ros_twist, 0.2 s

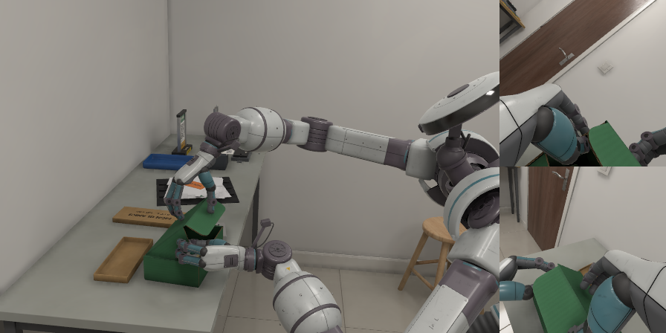R 864 27 179, -13 10 -99, 85 52 -6, 70, tips 22 11 153, 30 102 155, 6 103 155. L 868 132 122, 91 -42 -3, -42 -90 -11, 0, tips 22 -48 152, 30 -67 153, 6 -66 153. Base. Camera 555 1343 764, 11 -94 -32, -99 -13 3

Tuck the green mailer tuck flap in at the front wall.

right_twist: {linear: {x: 0.005, y: 0.001, z: -0.009}, angular: {x: 0.00, y: 0.00, z: 0.00}}
right_gripper: {position: 0.070}
right_thumb: {thumb_x: 0.000, thumb_y: 0.000, thumb_z: 0.000}
right_index: {index_x: 0.000, index_y: 0.000, index_z: 0.000}
right_middle: {middle_x: 0.000, middle_y: 0.000, middle_z: 0.000}
left_twist: {linear: {x: 0.000, y: 0.000, z: 0.000}, angular: {x: 0.00, y: 0.00, z: 0.00}}
left_gripper: {position: 0.000}
left_thumb: {thumb_x: 0.000, thumb_y: 0.000, thumb_z: 0.000}
left_index: {index_x: 0.000, index_y: 0.000, index_z: 0.000}
left_middle: {middle_x: 0.000, middle_y: 0.000, middle_z: 0.000}
cmd_vel: {linear: {x: 0.000, y: 0.000}, angular: {z: 0.00}}
